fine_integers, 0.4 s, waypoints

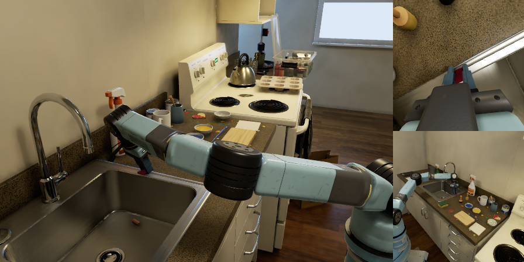R 660 584 933, 17 -34 -93, -90 -44 -1, 22. Camera -332 780 1507, 85 -34 -40, -37 -93 -1
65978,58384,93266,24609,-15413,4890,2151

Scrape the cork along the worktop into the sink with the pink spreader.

66554,57816,98226,25731,-15340,4303,0
